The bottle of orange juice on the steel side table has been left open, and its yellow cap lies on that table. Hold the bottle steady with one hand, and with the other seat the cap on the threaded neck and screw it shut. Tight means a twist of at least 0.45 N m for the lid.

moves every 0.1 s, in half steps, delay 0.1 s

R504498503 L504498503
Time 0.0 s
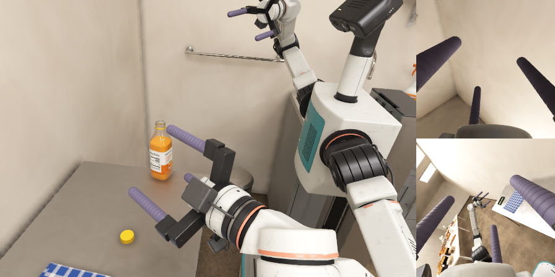C531 R533523468439507421421505562116e603566598 L488569348431507572432528432116e608627304

R497508504 L501502506501498496500
R490524509502498500500 L498510514500496488500
R475550516502496498500 L491524527500490474500
R460578524504496499500 L485540542501482460500
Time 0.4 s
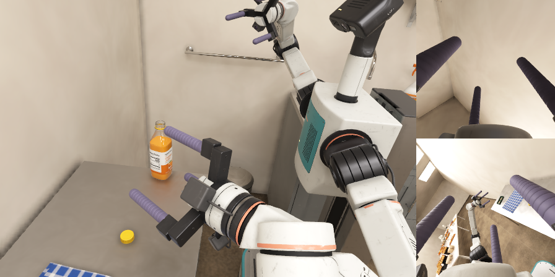C531 R531527469440508421421504561116e603567599 L488571350430512571436533431116e608627304

R451596528507494497500 L481548550502478452500
R451602528507494497500 L482550548502474452500
R451602526507494497500 L482552544502472452500
R451604524507494497500 L483554542502468452500
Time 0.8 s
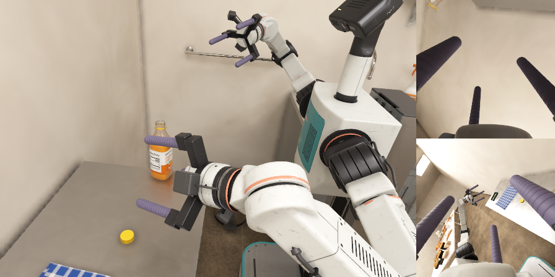C531 R520548475443513419418503558116e604578602 L483582360427536558464553423116e607618302

R449606524509494497500 L483554542502466454500
R449606526509494497500 L482556544502462454500
R449606526507494497500 L482560544501460456500
R451606524507494497500 L480562543503456458500
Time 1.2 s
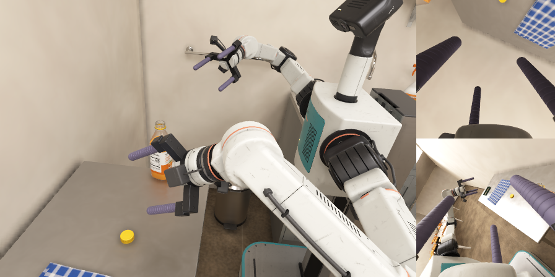C531 R508572480448518417415502553116e604586604 L479595369432561540506560420116e598605300

R452606522509494497500 L480564543507454461500
R454604521509494497500 L480568545508452463500
R456602519507494497500 L479572543508448465500
R459602517507494497500 L475576542509446469500
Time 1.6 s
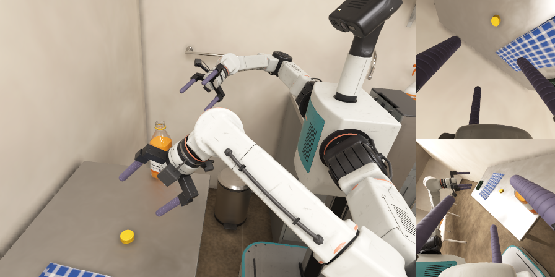C531 R497596484452524415413501549116e601590604 L473611379442579521551555433116e583590302

R461602518506494499500 L473580540511444471460
R461600516506496499500 L473586538514444476460
R463600512509496497500 L472592536516442478460
R466606508509494497500 L469598529517438481478
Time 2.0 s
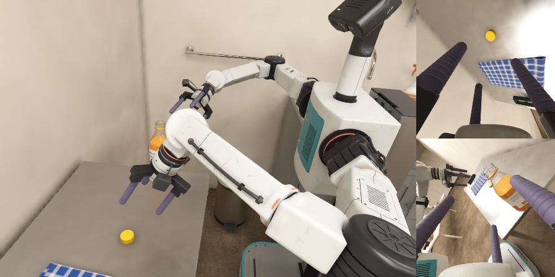C531 R488619488457528414411501545116e594595602 L467630388454589506583545468081e565579310

R466610506506494499500 L467600525519436483500
R475598504506494499500 L471588517518446489500e444522533
R486578500506496499500 L478570508515456492500e459528524
R495550495504498499500 L488546502511470496500
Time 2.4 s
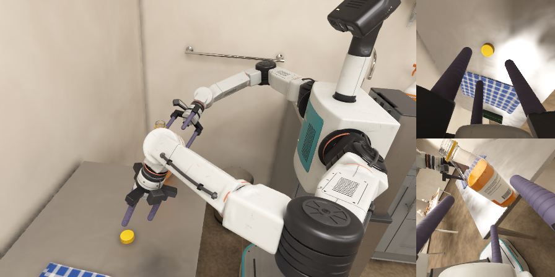C531 R481642489462533414409500541116e585602600 L459651393464593500593535512072e550579320

R499528496 L494526499506484499500
R502512498 L500510500504492501500
hold
hold
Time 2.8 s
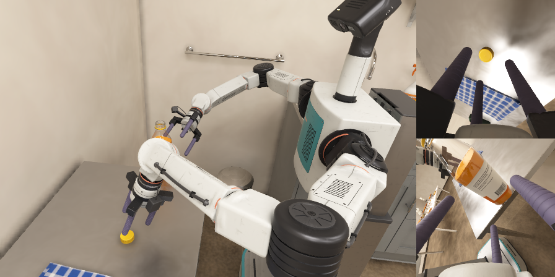C531 R480648488462534414408500540116e583605599 L458657393466594500591533525072e546582321

hold
L500498498
hold
R502496498
hold
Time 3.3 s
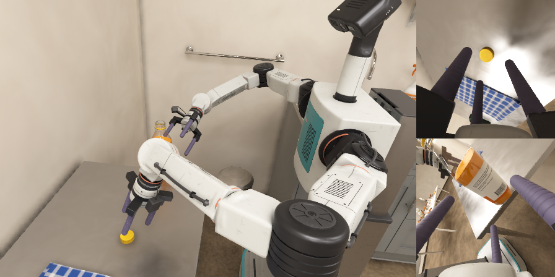C531 R480648488462534414408500540116e583605599 L458657393466594500591533525072e546582321

hold
hold
R501504496 L496504499499500494486
R498512489498500502500 L490512500500500486500
R492522476493502503500 L486522500499500480500
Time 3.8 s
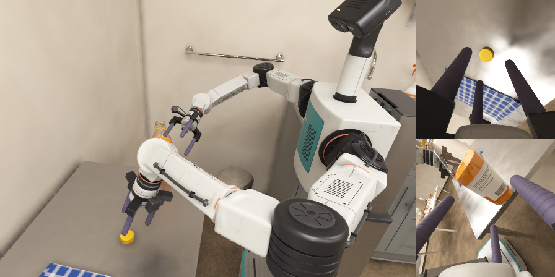C531 R480648488462534414408500540116e582605599 L457657393467595500592532525072e546582322

R488526465493502503500 L486530500498500475500
R485520457493502503500e471544481 L488534500501500472500
R480508452493502503500e468548476 L492534499501500472500
R480504450e464534476 L500534498500500476500
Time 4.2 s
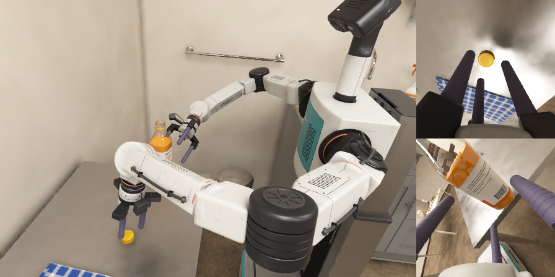C531 R477653481461529413409500541116e577612596 L454664393486599500596514525058e537582330

R480498450 L504530501501500482500
R480496452 L504526499500500490500
R481496454 L502520498
R486498461 L502512500
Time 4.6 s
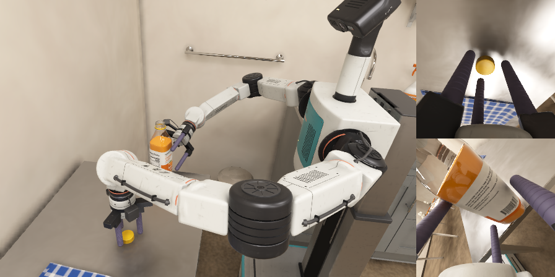C531 R472654470461528412409500541116e569616590 L454671393500600500597500525058e532584336

R489498470 L502506500500500502473
R491498482
R496498489
hold
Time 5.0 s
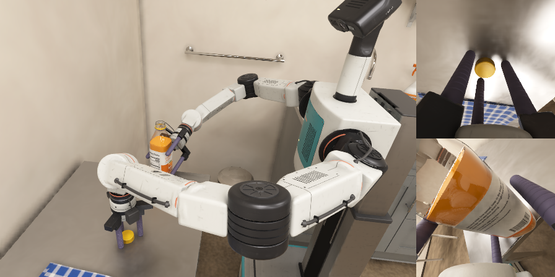C531 R469654463460528412409500541116e563616586 L454672393500600500597500525057e531585336

hold
hold
R502498498500500500478
hold
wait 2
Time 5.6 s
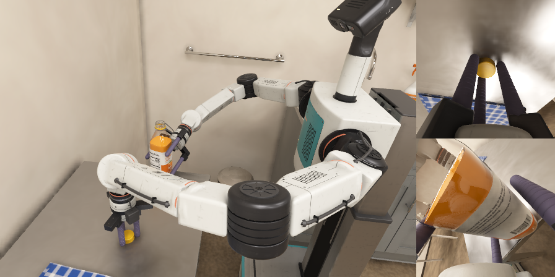C531 R469654462460528413409500541112e562616586 L453672393500600500597500525040e531585336

hold
hold
hold
R502498498500500500493
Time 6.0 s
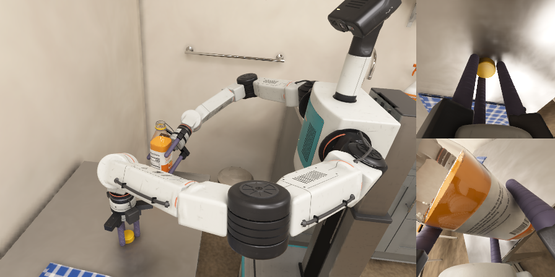C531 R469654462460528413409500541100e562616586 L453672393500600500597500525040e531585336

R502498498500500500504
hold
hold
hold
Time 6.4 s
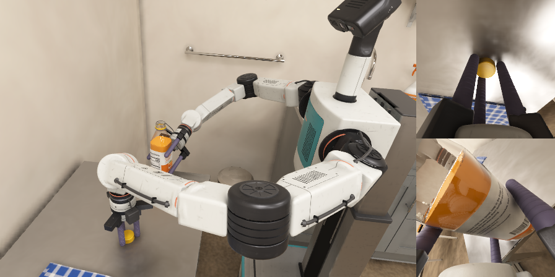C531 R469654462460528413409500542100e562616586 L453672393500600500597500525040e531585336

hold
hold
L502488500
L502468500500498502500
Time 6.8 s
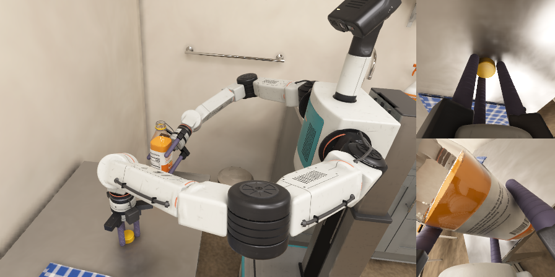C531 R469654462460528413409500542100e562616586 L454672393500600500597500525040e531585336

L499432508502494514500
L499404516504490525500
L500394526504490527500
L502396535506490525500
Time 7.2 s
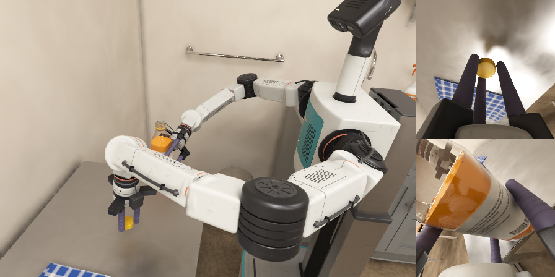C531 R469654462460528413409500541100e562616586 L453657395487599501595512530040e536580332

L504402545507490519500
L505406554509490516500
L508412562510490514500
L513416569509490510500
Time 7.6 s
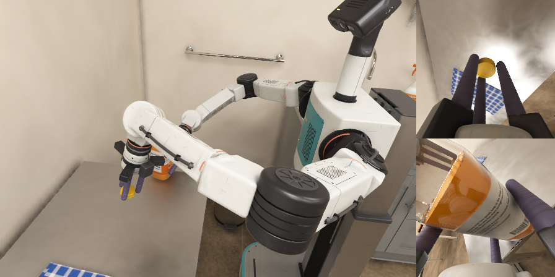C531 R469654462460528413409500541100e562616586 L454635406472596505589524538040e539573331

L516424576510490504500
L517430582510490502500
L518438586509492497500
L519444590507492493500
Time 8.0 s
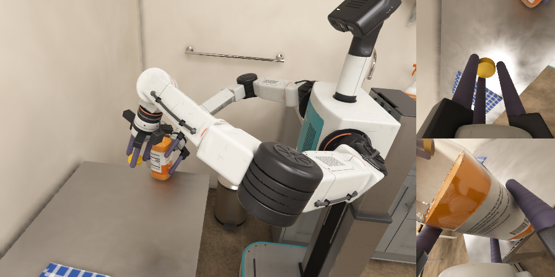C531 R469654462460528413409500541100e562616586 L457619423469594509585524547040e537566337

L522454595504490490500
L522462597502490486500
L524472599501490484500
L526482598497490479500
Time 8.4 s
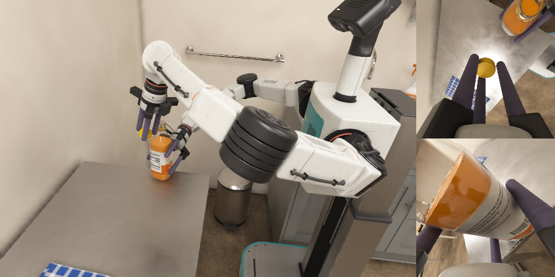C531 R469654462460528413409500541099e562616586 L461610444477597510583514554040e530559353

L527492592495490479500
L524502583493492479500
L521508568493492481500
L516510551492494485500
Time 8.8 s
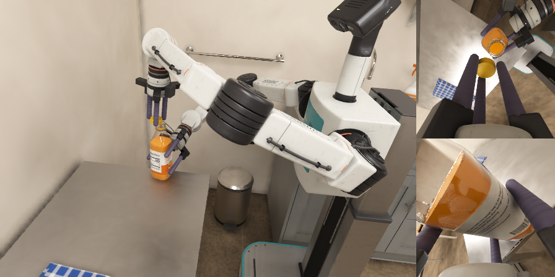C531 R469654462460528413409500541099e562616586 L466609464493600504581504559040e524555376

L511508530494496489500
L508504515497498493500
L505502507
hold
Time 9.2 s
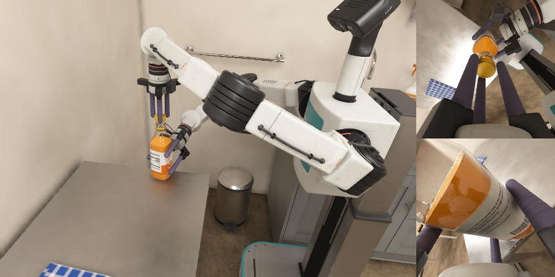C531 R469654462460528413409500541099e562615586 L468611471500600500579500561040e522555388

L503498496
hold
hold
L502498498
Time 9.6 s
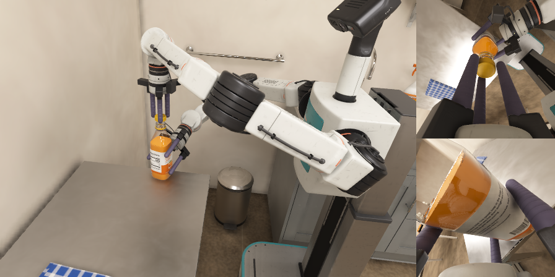C531 R469654462460528413409500541099e562616586 L468611471500600500579500561040e522555388

hold
L505496497
hold
hold
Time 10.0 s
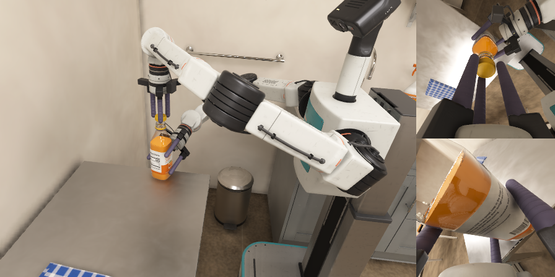C531 R469654462460528413409500541099e562616586 L468611471500600500579500561040e522555388

hold
L500506498
L500512498
L501512496
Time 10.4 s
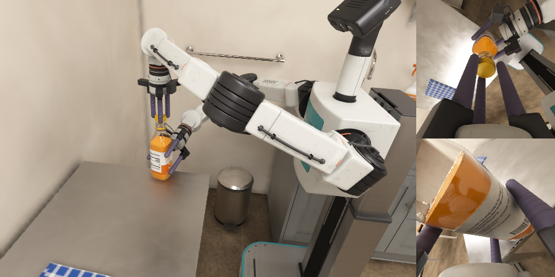C531 R469654462460528413409500541099e562616586 L468612471500600500579500561040e522555388

L501512496
L502514498
L502514498
L502508498
